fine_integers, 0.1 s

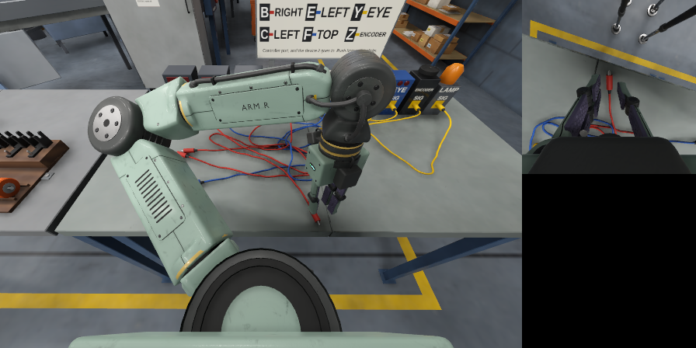R 435 -132 66, -13 -4 -99, -29 96 0, 28. Base. Head 0 52. Camera 231 0 428, 62 0 -78, 0 -100 0
43513,-13191,6614,4476,-29699,268,2793,0,0,0,-1,9019

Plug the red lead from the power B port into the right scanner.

43721,-13094,6079,4489,-29693,282,2792,-2,-2,-2,8,9012
